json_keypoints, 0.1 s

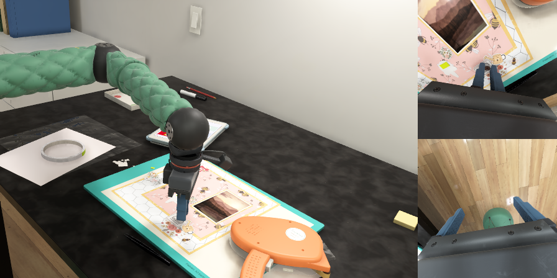R 805 7 174, 0 0 -100, 0 -100 0, 110. L 555 672 38, 0 0 -100, 59 -81 0, 13. Camera 1115 134 603, -61 66 -44, 71 70 8
{"right": {"points": [805.5, 7.7, 293.9, 805.4, 72.4, 173.7, 805.3, -57.6, 174.1]}, "left": {"points": [555.2, 672.3, 158.4, 564.9, 658.5, 38.4, 545.4, 685.4, 38.3]}}

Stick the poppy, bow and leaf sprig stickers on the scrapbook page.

{"right": {"points": [805.3, 7.5, 293.9, 805.3, 72.4, 173.8, 805.2, -57.6, 174.0]}, "left": {"points": [574.0, 669.8, 153.3, 581.1, 654.9, 33.4, 566.4, 683.8, 33.3]}}
